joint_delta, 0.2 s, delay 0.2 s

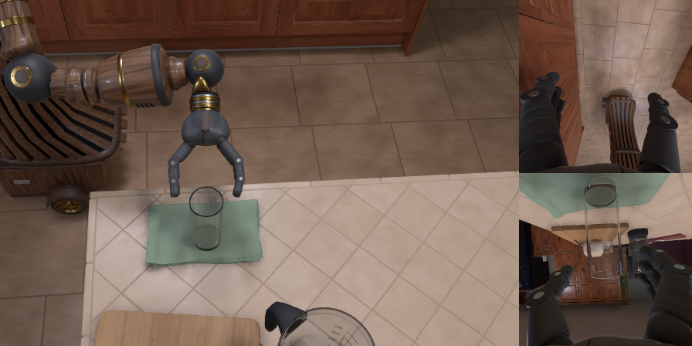R joints 11 54 90 -12 -96 -9, 472 -764 1031, -3 -91 -42, 100 -4 0, 99, tips 0 -60 145, 23 58 147, 0 57 147, -23 58 146. L joints 51 0 60 0 -111 90, 699 238 952, 0 0 -100, 0 -100 0, 126, tips 0 76 145, 23 -74 147, 0 -74 147, -23 -74 147. Torso joints 778. Camera 448 -1381 2036, 11 54 -84, 99 -10 6

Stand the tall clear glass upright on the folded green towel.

R534466596454407433501t500499500i500500500m500500500r500500500 L502501496501502501500
